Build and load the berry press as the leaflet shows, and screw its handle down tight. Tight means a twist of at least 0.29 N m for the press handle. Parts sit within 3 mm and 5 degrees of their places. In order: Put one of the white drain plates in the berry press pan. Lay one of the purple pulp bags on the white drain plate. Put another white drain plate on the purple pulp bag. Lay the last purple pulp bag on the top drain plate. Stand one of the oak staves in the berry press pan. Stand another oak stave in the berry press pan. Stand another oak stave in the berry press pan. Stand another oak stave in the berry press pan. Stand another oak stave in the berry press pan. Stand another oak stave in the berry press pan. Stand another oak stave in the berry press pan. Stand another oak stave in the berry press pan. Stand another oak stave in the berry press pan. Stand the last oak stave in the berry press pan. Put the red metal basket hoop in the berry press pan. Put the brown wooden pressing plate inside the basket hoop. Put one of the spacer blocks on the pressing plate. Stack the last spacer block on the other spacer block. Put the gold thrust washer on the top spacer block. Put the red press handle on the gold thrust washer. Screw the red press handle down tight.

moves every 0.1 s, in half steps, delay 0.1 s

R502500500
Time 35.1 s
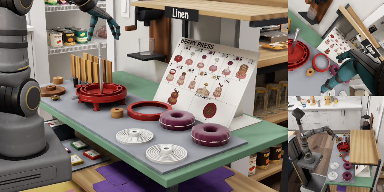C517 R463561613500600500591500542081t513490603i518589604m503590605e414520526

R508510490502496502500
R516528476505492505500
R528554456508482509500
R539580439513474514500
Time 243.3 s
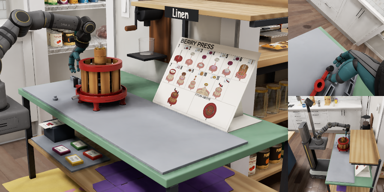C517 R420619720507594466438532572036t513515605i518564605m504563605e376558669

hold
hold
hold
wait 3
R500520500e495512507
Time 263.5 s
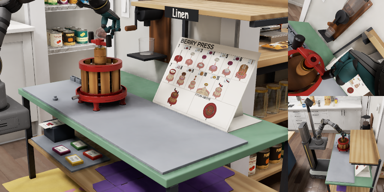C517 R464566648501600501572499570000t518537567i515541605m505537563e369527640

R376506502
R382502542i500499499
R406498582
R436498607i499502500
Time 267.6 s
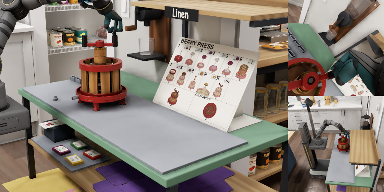C517 R470569659500600500572500570000t518537568i515540605m505537563e378537651

R432500393e443466479
R398500429i499501500e413472495
R379500465i499503501e393490515
R376500510i499503501e387512537
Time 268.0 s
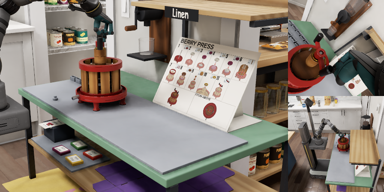C517 R456569645501600501572499570000t518537568i514540605m505537563e366532649

R384500552
R412500589i500499500
R445500615
R490502624
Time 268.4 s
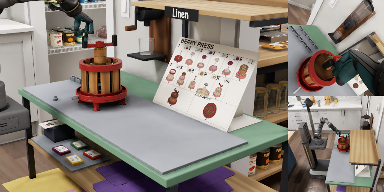C517 R440569656501600500572499570000t518537568i514542605m505537563e350538657

R532502622i500499500e517522525
R573502602i500499500e560512517
R604502573e596506510
R622502531e615502495
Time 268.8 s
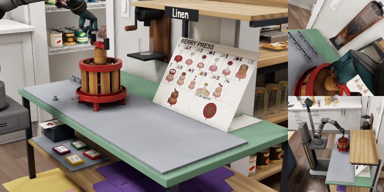C517 R448569674500600499572501570000t518537568i515539604m505537563e356541660

R628502489e623502484
R616500446i499502501e613500471
R591500415e591496464
R557500397e558490464
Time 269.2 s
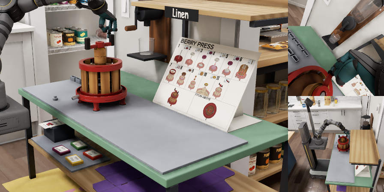C517 R467570670499600500572501570000t518537568i515540604m505537563e375541657

R524500395e529484470
R498500407e504482477
R480498422i499502501e489480484
R472500440e480484490
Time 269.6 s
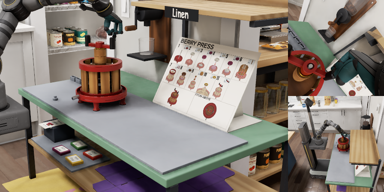C517 R469570654500600501572500570000t518537568i514541605m505537563e378538652

R469500455
R471500469
R477500478i500499500
R485498487
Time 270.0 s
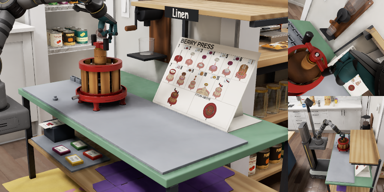C517 R464570648501600500572499570000t518537568i513547606m505537563e374536651

R490500492
Ri501494498
Ri501493498
Ri501492498
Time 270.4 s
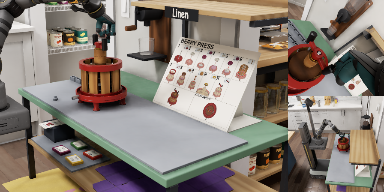C517 R463570647500600500572499570000t518537568i513546606m505537563e373535651

Ri501490497
R502500502i502490497
R515498513
R525492524i502490497
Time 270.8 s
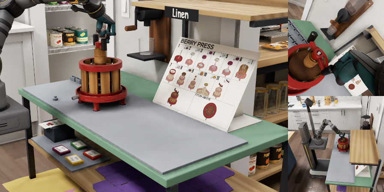C517 R464570647500600500572500570000t518537568i514543605m505537563e374536651

R525472526i501490496
R518450517
R505430503500502498500i500501500e510494488
R487420488502508498500e494490489
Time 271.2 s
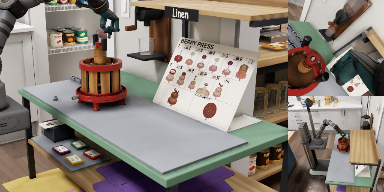C517 R467563651500600500572500570000t518537568i516534602m505537563e377536649

R459424469503516495500i499504502e463484497
R431436449503522495500e438482504
R406458427500520500500i500502501e426484507
R393480415499510504500i500502501e432490505
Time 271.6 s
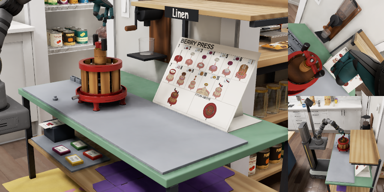C517 R458552644503600501578497562000t518537568i515539604m505537563e369533650

R391498414497494507500e443490499
R398510420499482506500e454490495
R420512436499478504500
R444514454498482502500
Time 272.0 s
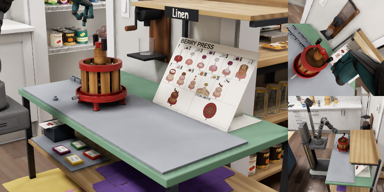C517 R441552630501600501575499566000t518537568i515540605m505537563e361532649

R469508476
hold
R498502498500498502500
hold
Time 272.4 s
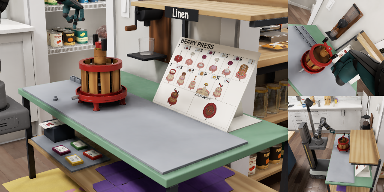C517 R437553627500600500572500570000t518537568i515540605m505537563e359531649

hold
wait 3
Rt500501508i499509502m500500504
Rt498492526i499524504m499503519
Rt496470535i501540501m498522536
